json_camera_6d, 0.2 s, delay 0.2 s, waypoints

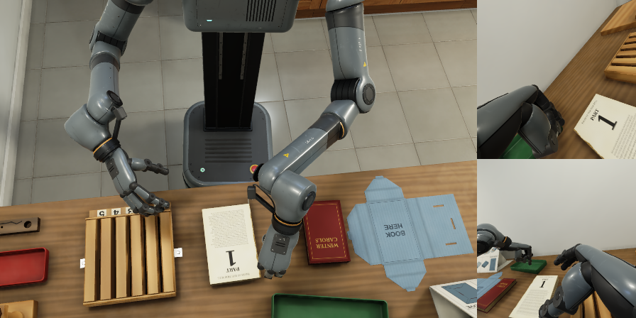R -179 67 973, 77 33 54, 5 81 -58, 79, tips 17 0 124, 28 95 125, 6 96 125, -17 97 121. L 63 243 978, -6 45 89, 24 -86 45, 0, tips 23 -43 81, 23 -47 124, 6 -44 75, -13 -40 67. Base. Camera 1975, 5 -41 -91
{"right": {"position": [-0.179, 0.067, 0.973], "rotation": [0.631, -0.475, -0.614, 0.051, 0.815, -0.578], "gripper": 0.079, "thumb": [0.017, 0.000, 0.124], "index": [0.028, 0.095, 0.125], "middle": [0.006, 0.096, 0.125], "ring": [-0.017, 0.097, 0.121]}, "left": {"position": [0.063, 0.243, 0.978], "rotation": [-0.970, -0.239, 0.050, 0.236, -0.861, 0.451], "gripper": 0.000, "thumb": [0.023, -0.043, 0.081], "index": [0.023, -0.047, 0.124], "middle": [0.006, -0.044, 0.075], "ring": [-0.013, -0.040, 0.067]}, "base": [0.000, 0.000, 0.000]}

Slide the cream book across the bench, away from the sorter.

{"right": {"position": [-0.141, 0.088, 0.997], "rotation": [0.759, -0.475, -0.446, 0.159, 0.798, -0.581], "gripper": 0.083, "thumb": [0.017, -0.003, 0.124], "index": [0.028, 0.097, 0.125], "middle": [0.006, 0.097, 0.125], "ring": [-0.017, 0.096, 0.121]}, "left": {"position": [0.061, 0.244, 0.981], "rotation": [-0.968, -0.242, 0.065, 0.244, -0.856, 0.455], "gripper": 0.000, "thumb": [0.024, -0.043, 0.080], "index": [0.024, -0.047, 0.124], "middle": [0.006, -0.044, 0.075], "ring": [-0.013, -0.040, 0.067]}, "base": [0.000, 0.000, 0.000]}
